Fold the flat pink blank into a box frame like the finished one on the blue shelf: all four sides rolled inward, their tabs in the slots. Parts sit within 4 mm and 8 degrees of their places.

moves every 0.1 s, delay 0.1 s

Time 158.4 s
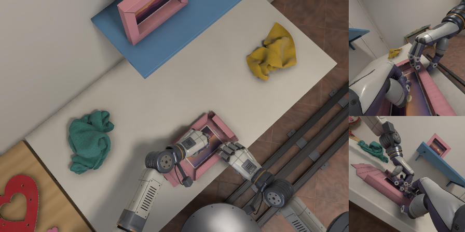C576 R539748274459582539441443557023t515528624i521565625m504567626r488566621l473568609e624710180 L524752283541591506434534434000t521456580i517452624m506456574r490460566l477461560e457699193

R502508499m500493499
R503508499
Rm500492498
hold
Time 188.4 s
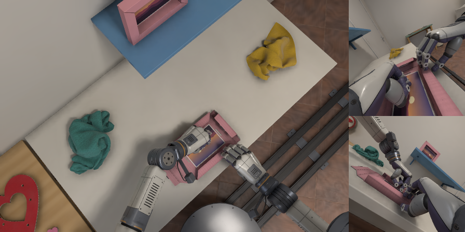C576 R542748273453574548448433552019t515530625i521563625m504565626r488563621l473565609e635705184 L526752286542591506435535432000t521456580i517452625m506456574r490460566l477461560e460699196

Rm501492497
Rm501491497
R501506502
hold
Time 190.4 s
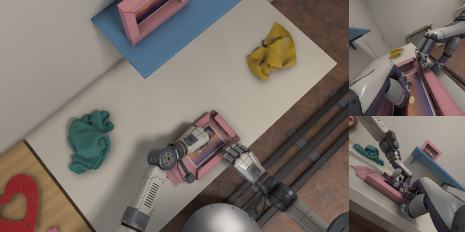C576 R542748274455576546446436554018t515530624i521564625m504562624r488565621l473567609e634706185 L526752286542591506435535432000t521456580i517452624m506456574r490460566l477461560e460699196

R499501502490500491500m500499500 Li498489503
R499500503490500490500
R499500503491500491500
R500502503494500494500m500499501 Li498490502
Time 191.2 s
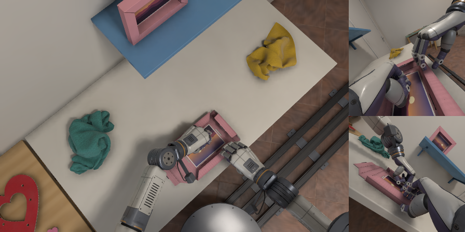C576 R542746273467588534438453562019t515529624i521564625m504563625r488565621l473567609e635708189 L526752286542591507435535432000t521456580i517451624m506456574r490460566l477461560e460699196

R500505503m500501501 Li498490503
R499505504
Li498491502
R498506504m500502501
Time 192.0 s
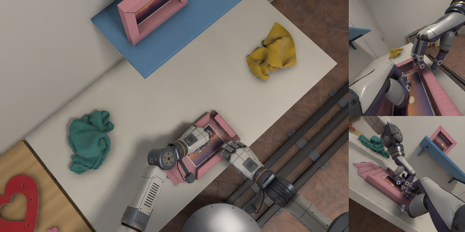C576 R541747274467588534438453563019t515529624i521564625m504564625r488565621l473567609e634709189 L526752286542591506435535432000t521456580i517453624m506456574r490460566l477461560e460699196

Li498490503
hold
Rm500503501 Li498492502
R499505503
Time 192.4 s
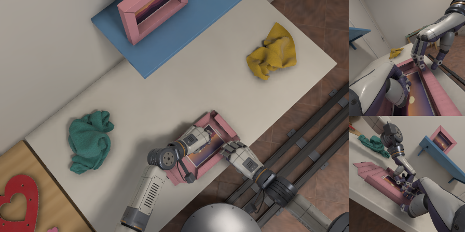C576 R541747274467588534438453563019t515529624i521564625m504564625r488565621l473567609e634709189 L526752286542591507435535432000t521456580i517452625m506456574r490460566l477461560e460699196

R499505504
R498505505m500503502 Li498491503
R498505505 Li498493502
Li498492502
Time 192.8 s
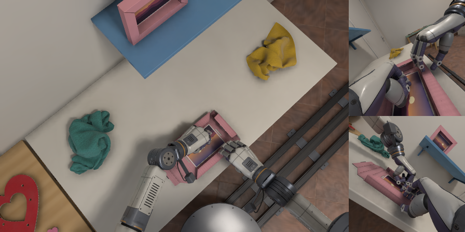C576 R541747274467588534438453563019t515529624i521564625m504563625r488565621l473567609e634709190 L526752286542591507435535432000t521456580i517452625m506456574r490460566l477461560e460699196

Li498491502
Rm500505503
Li498490503
Li498489503
R499506503m500506503 Li498490502
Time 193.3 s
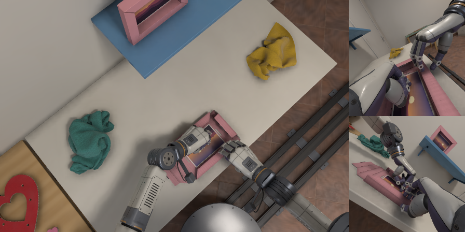C576 R541747275467588534438453563019t515529624i521564625m504563625r488565621l473567609e634709190 L526752286542591507435535432000t521456580i517452624m506456574r490460566l477461560e460699196

R498507504 Li498491502
R498508505
R498509505498499500500 Li498491503
R498511504m500507503 Li498492503
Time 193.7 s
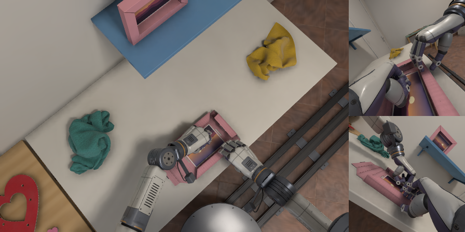C576 R541747275467588534438452562019t515529624i521564625m504563625r488565621l473567609e633710190 L526752286542591507435535432000t521456580i517451624m506456574r490460566l477461560e460699196

R498513504 Li498493502
R498515504498500499500m499507504
R499515503 Li499495501
R499516503 Li499494502
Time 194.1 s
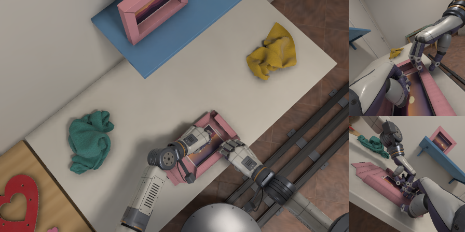C576 R540747275466587535438451562020t515529624i521565625m504565624r488565621l473567609e633710191 L526752286541591507435535432000t521456580i517451625m506456574r490460566l477461560e460699196

hold
R500512503 Li499495502
R501507502m500504505 Li499496501
R501501501i500497500m500503504 Li499495501
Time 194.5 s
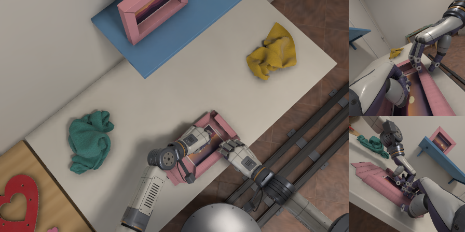C576 R540747275466587535438451562022t515529624i521566626m504567625r488565621l473567609e633710191 L526752286542591507435535432000t521456580i517452625m506456574r490460566l477461560e460699196

R501496501m500502503 Li499496501
R501495501i501500500m500501502 Li499493502
R500497502i500501500m500500501
Rm501500500 Li499493502
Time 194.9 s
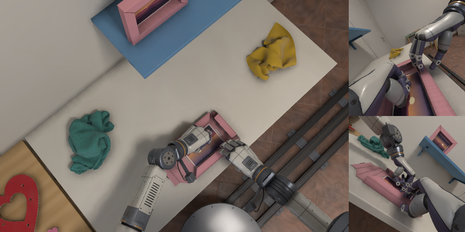C576 R541745275467588533438453563021t515529624i521564625m504567628r488565621l473567609e634709191 L526752287542591507435535432000t521456580i517453624m506456574r490460566l477461560e460699196

Rm500501500 Li499494501
Rm500501499 Li499495501
Rm500501499 Li500501500
Li500503500
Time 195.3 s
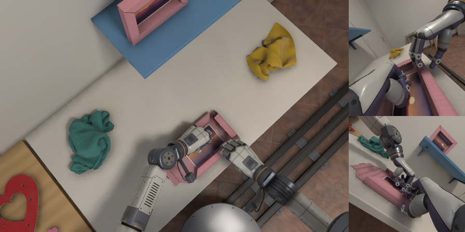C576 R541745275467588533438453563021t515529624i521564625m504565627r488565621l473567609e634709191 L526752287542591507435535432000t521456580i517452623m506456574r490460566l477461560e460699196

Rm500501500 Li500504499
Li500501500
R500502501498500499500e502500504 Li501504498
R501503500496500497500e504500508 Li500503499
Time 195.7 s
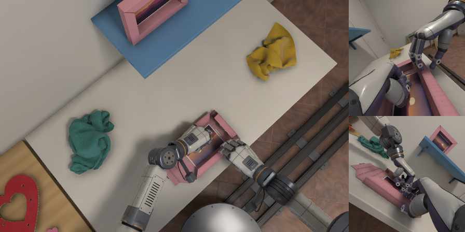C576 R541745275467588533438453563020t515529624i521564625m504565625r488565621l473567609e634709191 L526752287542591507435535432000t521456580i518454623m506456574r490460566l477461560e460699196

R501504500495500495500
R501505500494500494500 Li500504498
R500505501494500494500m500499500 Li501506497
R500505501495500495500m500497499
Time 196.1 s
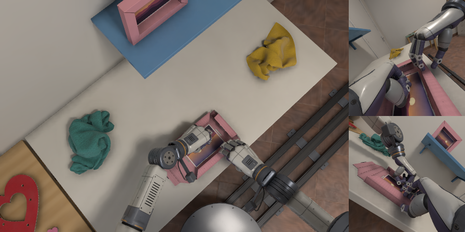C576 R541745274471592528435460565022t515529624i521564625m504567626r488565621l473567609e635710194 L526752287542591507435535432000t521456580i518454623m506456574r490460566l477461560e460699196

R500505501496500496500 Li501506498
Rm500496499 Li501506498
Rm499496499 Li501507497
Rm499495499 Li502508496
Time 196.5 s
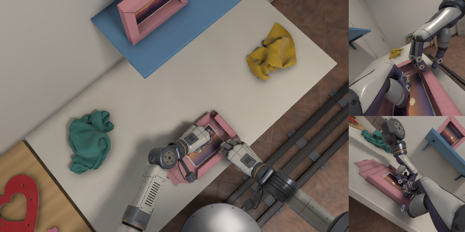C576 R542746274476594524434466566021t515529624i521564625m504567625r488565621l473567609e634711196 L527752287542591507435535433000t521456580i518455623m506456574r490460566l477461560e461699196

hold
Rm500497500
Rm501498500 Li499507496
R501505500 Li500507497
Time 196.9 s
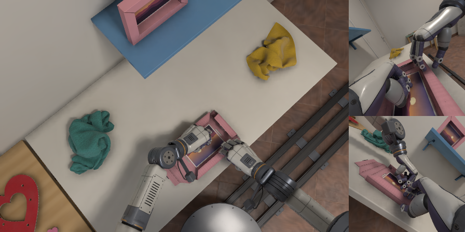C576 R542746274476594524434466567020t515529624i521564625m503564625r488565621l473567609e635711196 L526752287542591507435535432000t521456580i521460621m506456574r490460566l477461560e461699196

Li499504498
Li500504498
hold
Rm500499501
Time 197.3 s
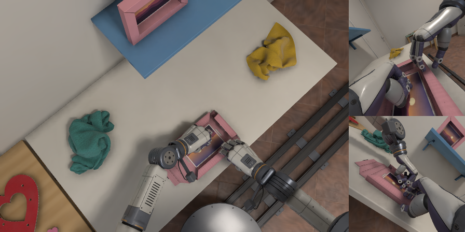C576 R542746274476594524434466566020t515529624i521565625m504564625r488565621l473567609e635711196 L526752287542591506435535432000t521456580i520462621m506456574r490460566l477461560e461699196

Li500502499
Ri501499500 L498513498i500503498
R500506500i500499500 Li499502499
hold
Li499499500
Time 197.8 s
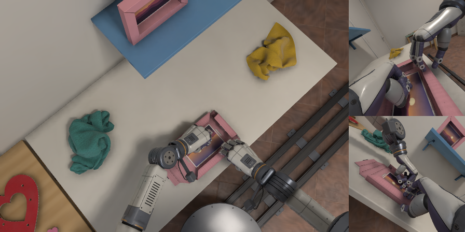C576 R542746274476594525434466566020t515529624i521564625m504564625r488565621l473567609e635711196 L527752287542591506435535432000t521456580i519462620m506456574r490460566l477461560e461699196

R500506501m500499500 Li499500500
Li498499500
R500506501i500501500 Li498498501
hold
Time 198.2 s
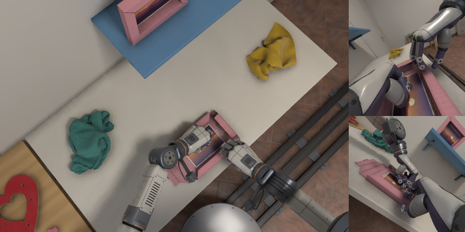C576 R542746274476594525434465566020t515529624i521564625m504564625r488565621l473567609e635711196 L527752287542591506435534432000t521456580i519461621m506456574r490460566l477461560e461699196

Li498498501
R500507501 Li498497501
Li497497501
R499507501m501499501 Li497496501
R499507501
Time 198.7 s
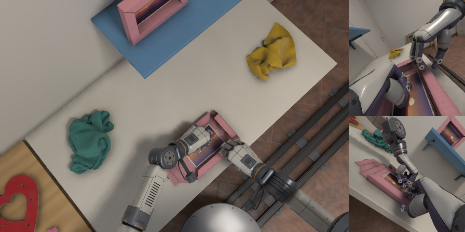C576 R542746274476594525434465566020t515529625i521565625m504564625r488565621l473567609e635711196 L527752287542591506435534432000t521456580i519460621m506456574r490460566l477461560e461699196

hold
hold
Li497497502
R499506501 Li498498501
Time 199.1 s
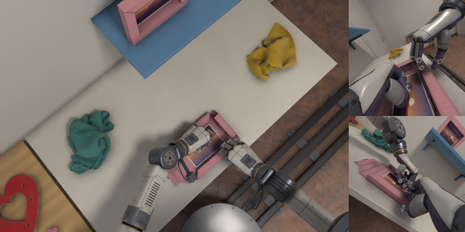C576 R542746274476594525434465566020t515529624i521565625m504564625r488565621l473567609e634711196 L527752287542591506435534432000t521456580i519460620m506456574r490460566l477461560e461699196

R498506502 Li498498501
R498507502m500500501
R498507502
Rm499501501
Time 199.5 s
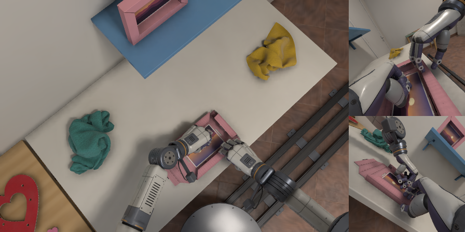C576 R542746274476594525434465566019t515529624i521565625m504563625r488565621l473567609e634711196 L527752287542591506435534432000t521456580i519460621m506456574r490460566l477461560e461699196

Rm499502501
hold
Rm500503502 Li498499501
hold
Ri500499500
R498506503m500503503 Li499499500
